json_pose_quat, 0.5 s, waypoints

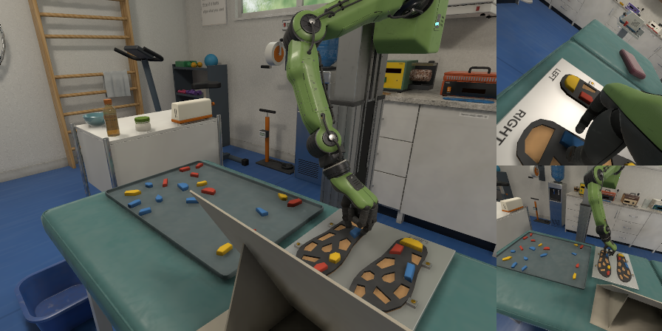R 192 -531 40, -2 0 -100, 100 1 -2, 11, tips 15 28 124, 15 66 126, 6 43 72, -10 40 66. Base. Camera 478 -1156 452, -68 64 -36, 69 73 -2
{"arm": {"position": [0.192, -0.531, 0.040], "rotation": [0.010, -0.702, -0.712, 0.007], "gripper": 0.011, "thumb": [0.015, 0.028, 0.124], "index": [0.015, 0.066, 0.126], "middle": [0.006, 0.043, 0.072], "ring": [-0.010, 0.040, 0.066]}, "base": [0.000, 0.000, 0.000]}

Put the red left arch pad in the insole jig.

{"arm": {"position": [0.192, -0.531, 0.074], "thumb": [0.016, 0.029, 0.124], "index": [0.015, 0.065, 0.126], "middle": [0.006, 0.044, 0.074]}}
